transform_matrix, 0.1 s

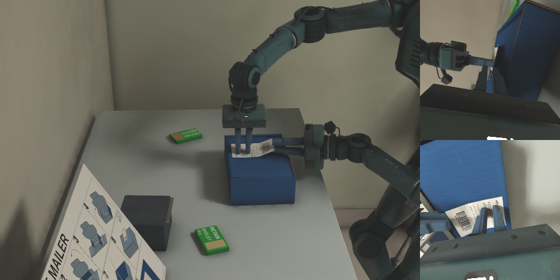R 551 25 90, 1 -2 -100, 100 1 1, 14. L 462 32 99, 97 -25 -8, -8 3 -100, 12. Base. Camera 659 1462 850, -1 -89 -45, -100 2 -1
right matrix: -0.013 1.000 0.008 0.551 1.000 0.014 -0.020 0.025 -0.020 0.007 -1.000 0.090; gripper: 0.014
left matrix: -0.249 -0.075 0.966 0.462 -0.969 0.025 -0.247 0.032 -0.006 -0.997 -0.079 0.099; gripper: 0.012
base: 0.000 0.000 0.000

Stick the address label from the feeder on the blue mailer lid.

right matrix: -0.014 1.000 0.001 0.551 1.000 0.014 -0.025 0.025 -0.025 0.000 -1.000 0.080
left matrix: -0.248 -0.075 0.966 0.439 -0.969 0.025 -0.247 0.038 -0.005 -0.997 -0.079 0.102
